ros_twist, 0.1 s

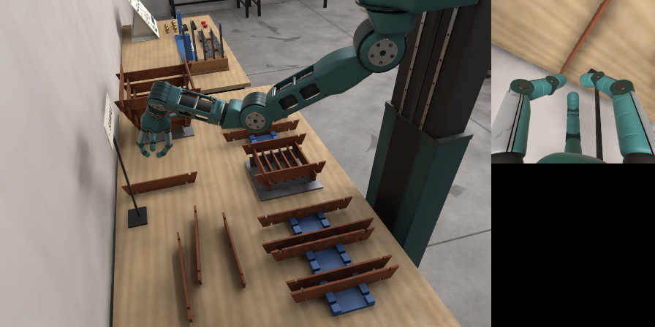R 641 -295 166, 28 -1 -96, 4 100 0, 23, tips 0 -20 152, 17 10 152, -17 10 152. Base. Camera 602 709 851, -20 -76 -62, -96 29 -5

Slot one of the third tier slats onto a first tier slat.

twist: {linear: {x: 0.001, y: 0.000, z: -0.093}, angular: {x: 0.00, y: 0.00, z: 0.00}}
gripper: {position: 0.024}
thumb: {thumb_x: 0.000, thumb_y: 0.000, thumb_z: 0.000}
index: {index_x: 0.000, index_y: 0.000, index_z: 0.000}
middle: {middle_x: 0.000, middle_y: 0.000, middle_z: 0.000}
cmd_vel: {linear: {x: 0.000, y: 0.000}, angular: {z: 0.00}}
